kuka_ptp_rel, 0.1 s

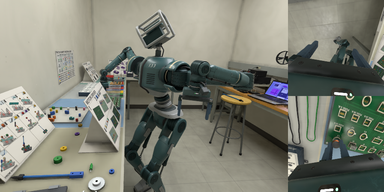R joints 41 119 -79 115 -82 51 -6, 196 -552 63, 0 -1 -100, -1 100 -1, 22. L joints 89 128 -69 141 -73 102 -123, 161 426 224, 0 -1 -100, 66 -75 1, 110. Torso joints 377. Base. Camera 725 825 500, -56 -78 -29, -82 57 5

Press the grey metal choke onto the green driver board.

R: PTP_REL {A1 -0.08, A2 -0.21, A3 -0.03, A4 -0.01, A5 -0.19, A6 -0.12, A7 0.24}
R: GRIP(13.8)
